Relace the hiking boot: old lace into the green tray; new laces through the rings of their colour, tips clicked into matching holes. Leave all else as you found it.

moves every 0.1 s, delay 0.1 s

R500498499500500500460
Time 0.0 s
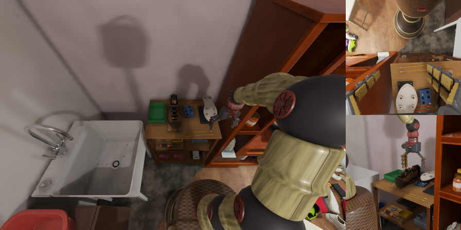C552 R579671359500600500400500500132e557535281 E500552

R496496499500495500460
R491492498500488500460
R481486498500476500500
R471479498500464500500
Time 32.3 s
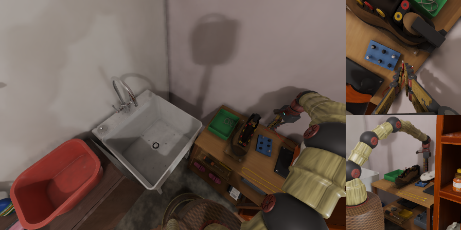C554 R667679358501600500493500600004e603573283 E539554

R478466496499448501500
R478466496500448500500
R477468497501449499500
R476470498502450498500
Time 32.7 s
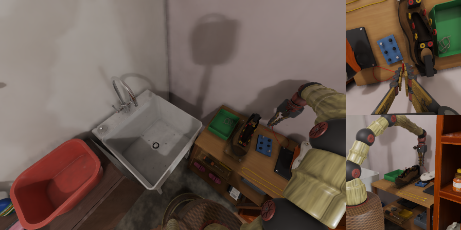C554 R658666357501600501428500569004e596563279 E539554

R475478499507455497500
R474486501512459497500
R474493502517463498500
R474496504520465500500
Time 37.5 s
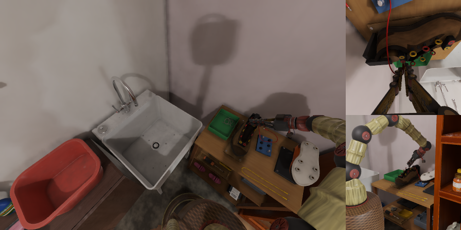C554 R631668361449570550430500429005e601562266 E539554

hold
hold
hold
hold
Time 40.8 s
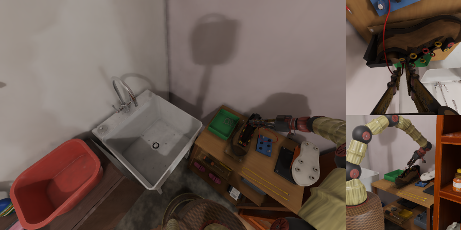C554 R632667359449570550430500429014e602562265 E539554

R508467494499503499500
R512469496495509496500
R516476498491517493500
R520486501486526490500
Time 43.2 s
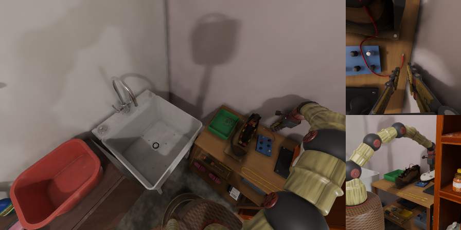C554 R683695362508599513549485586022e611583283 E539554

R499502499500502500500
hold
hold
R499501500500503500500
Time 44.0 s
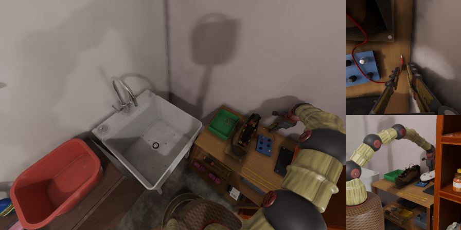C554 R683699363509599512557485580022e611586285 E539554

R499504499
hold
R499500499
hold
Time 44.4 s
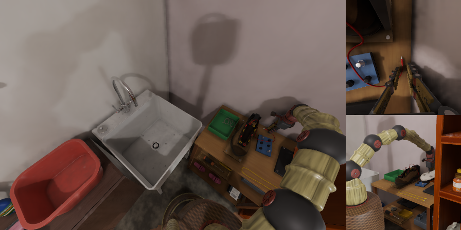C554 R683703363509599512560485579022e611587286 E539554

hold
R499501499
R499502499501500500478
R499503499
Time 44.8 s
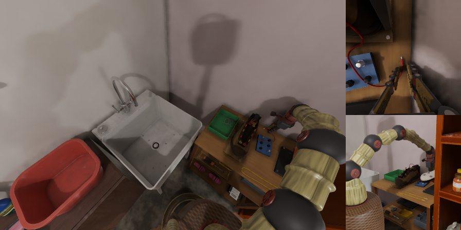C554 R683703363509599512560485579022e612587286 E539554

hold
hold
hold
hold
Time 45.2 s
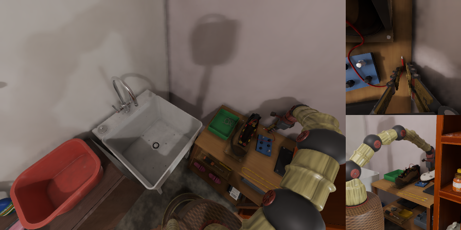C554 R683703364509599512560485579013e612588286 E539554

R500500499
hold
hold
hold
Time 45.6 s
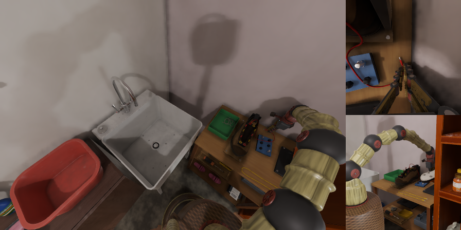C554 R683704363509599512560485579001e612588286 E539554

hold
R500493499
R500486498
R499473498499499500500
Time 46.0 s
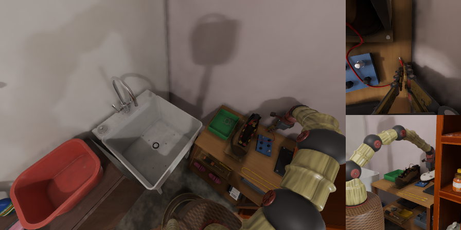C554 R683703363509599512560485579001e612587286 E539554

R498463496499497500500
R495455492498493501500
R491453487496488503500
R488452482493482504500
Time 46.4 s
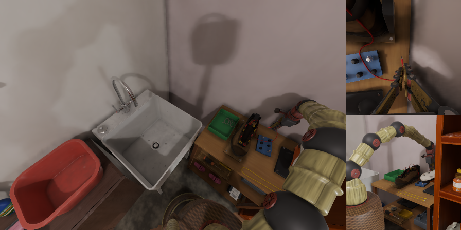C554 R682690362509599511556486582001e609580283 E539554

R485451480491478504500
R481451482492477504500
R477451486494477503500
R472452491496476501500
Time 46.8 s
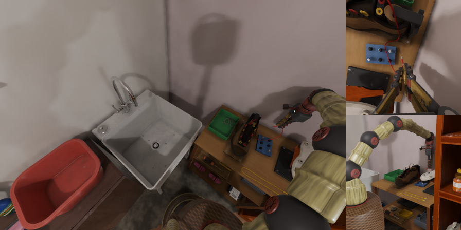C554 R677673356503600504535495594001e605570279 E539554

R468454496497476501500
R464459502498476501500
R462466507499477501500
R458477515500477500500
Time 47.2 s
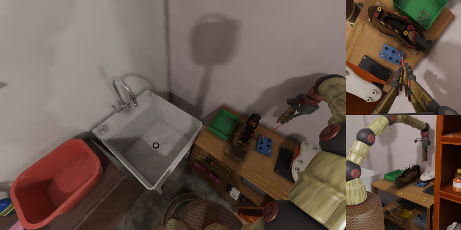C554 R664652354501600500498500600001e597559275 E539554

R455487520500476501500
R453497525499476501500
R454503527500477501500
R455510527500477500500
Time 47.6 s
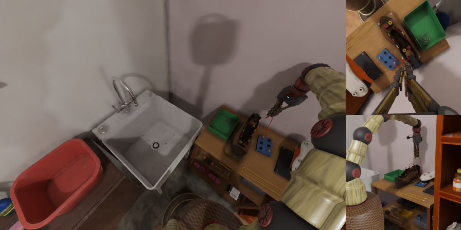C554 R646647362501600499465501594001e588555277 E539554

R456514525501477500500
R456519523500477501500
R457523521500478501500
R459527518501480501500
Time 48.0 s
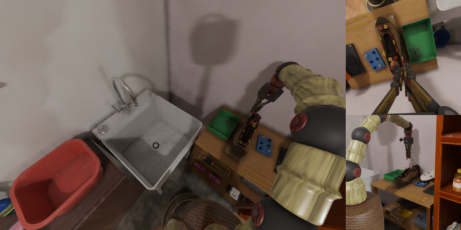C554 R630652372501600499439501579001e580557283 E539554

R460530515501481501500
R463530510500480501500
R467528506499477501500
R478520499498471501500
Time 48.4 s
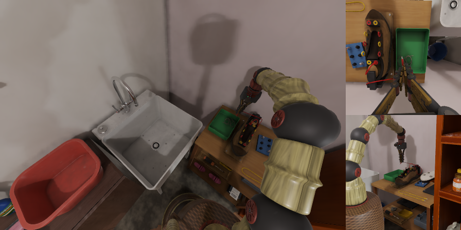C554 R613664380500600499419501558001e574560288 E539554

R490510492496465502500
R500500486494459502500
R506495483493455501500
R507494482493454499500
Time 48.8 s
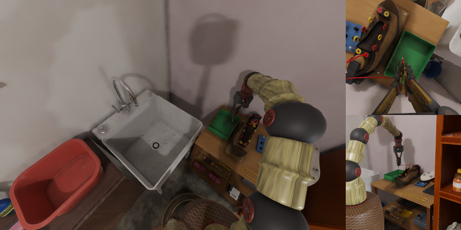C554 R605671379500600494402501517001e573562290 E539554

R507495481493456498500
R507498482494463498500
R508500483496471498500
R508501487498481499500
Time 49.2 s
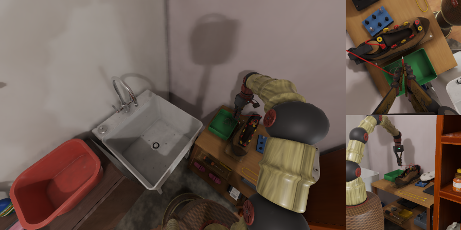C554 R608670371508599486413500450001e571560289 E539554

R506500491500489500500
R503500495500496500500
hold
hold
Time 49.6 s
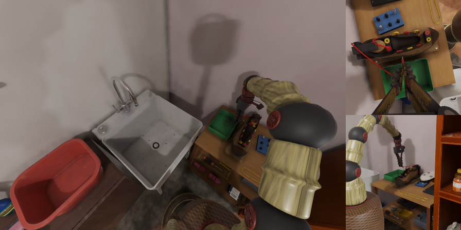C554 R611671368511598486424500435001e571559287 E539554

hold
hold
hold
R501498498
R503498498
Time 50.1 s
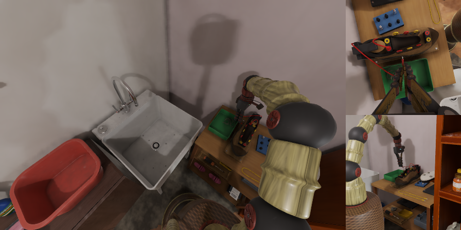C554 R611671368512598486424500435001e571559287 E539554

R504497498500499500500
R505496497
R505495497
R505496497
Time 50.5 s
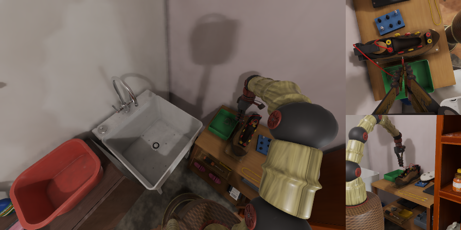C554 R612671367512598486425500434001e571559286 E539554

R505497497
R505498496
R504498495
R504499495
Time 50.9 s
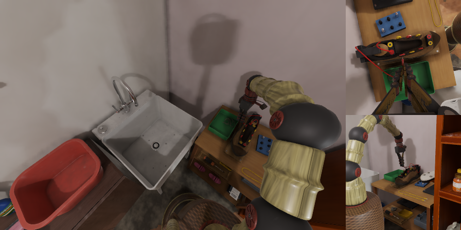C554 R614670366512598486425500434001e572558286 E539554

R504500495
R504500495
R503500494
R503499494
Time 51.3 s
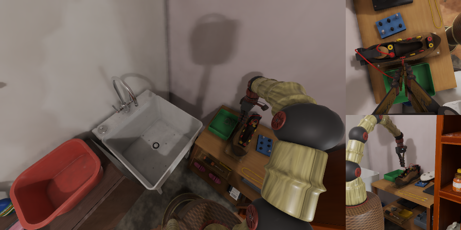C554 R616671365512598486425500434001e573558285 E539554

R503499495
R504500495
R503501496498499498500
R501500497495499495500
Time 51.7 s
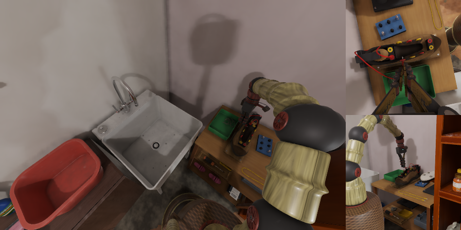C554 R617671364512598486425500434001e574558285 E539554

R499500499493500493500
R499500500492500492500
R499500499491500492500
R499501499491500492500
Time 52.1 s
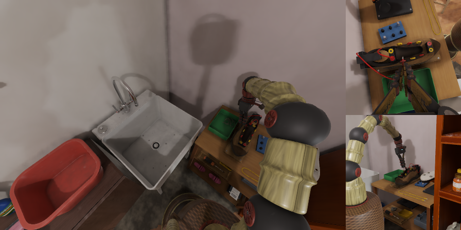C554 R617672363520595478425500434001e572561289 E539554

R499501499492500492500
R499501499492500492500
R500500498491500492500
R500500498491500492500
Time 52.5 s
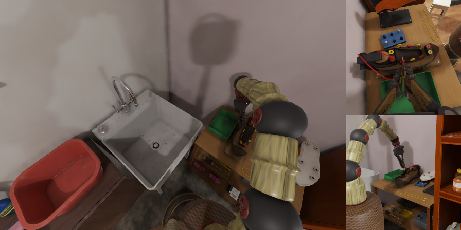C554 R617673364532588465425500434001e569566295 E539554

R500500498491500492500
R500500498492500492500
R501500498492500492500
R501500498491500492500
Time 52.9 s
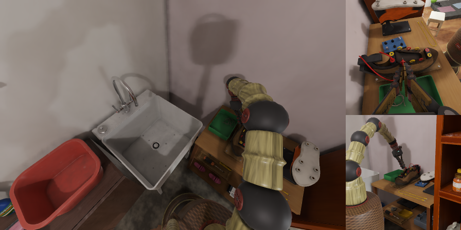C554 R617674363541579454425500433001e567573301 E539554

R501500497491501492500
R500500498491500492500
R500500498492500492500
R500500497491500492500
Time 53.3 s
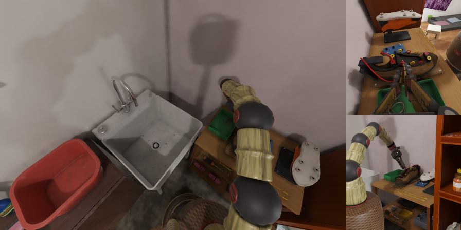C554 R617674363549567445425500434001e565581307 E539554

R501500497491500492500
R501501497491500493500
R502500497493500494500
R502499496495500495500
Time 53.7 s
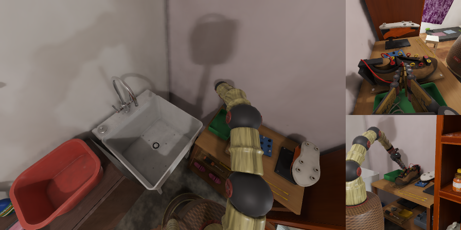C554 R617675363555556438425500434001e563590312 E539554

R502497496497500496500
R502497495
hold
R502498497
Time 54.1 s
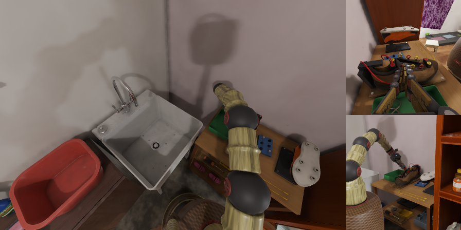C554 R618675362558549435425500434001e562593313 E539554

hold
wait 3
R500497498500500500516
hold
hold
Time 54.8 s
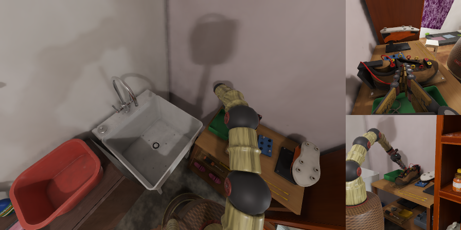C554 R619675361557549435425500434001e563593313 E539554

hold
hold
hold
R500499499
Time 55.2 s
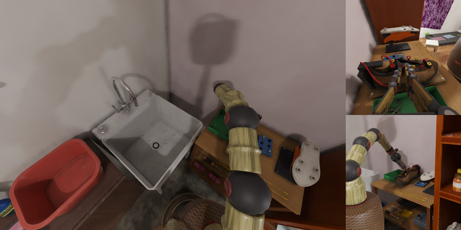C554 R619674361557549435425500434009e563593313 E539554

hold
R500498499
R498495500
R497490501501499501500
